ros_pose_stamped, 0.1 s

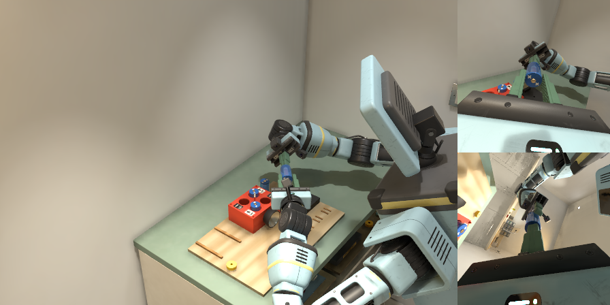R 512 41 1104, -55 83 0, -59 -39 71, 0. L 475 100 1105, 56 -83 -1, -83 -56 -1, 32. Base. Camera -110 1240 2031, 48 -69 -54, -83 -56 -3
right_pose: {position: {x: 0.5124, y: 0.0413, z: 1.1039}, orientation: {x: -0.446, y: 0.548, z: 0.705, w: 0.070}}
right_gripper: {position: 0.0000}
left_pose: {position: {x: 0.4745, y: 0.1003, z: 1.1054}, orientation: {x: 0.626, y: -0.334, z: 0.625, w: 0.326}}
left_gripper: {position: 0.0318}
base: {forward: 0.0000, left: 0.0000, turn_left: 0.000}

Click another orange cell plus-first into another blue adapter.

right_pose: {position: {x: 0.5145, y: 0.0374, z: 1.1039}, orientation: {x: -0.447, y: 0.547, z: 0.704, w: 0.068}}
left_pose: {position: {x: 0.4761, y: 0.0975, z: 1.1060}, orientation: {x: 0.624, y: -0.334, z: 0.626, w: 0.328}}
left_gripper: {position: 0.0015}
base: {forward: 0.0000, left: 0.0001, turn_left: 0.000}
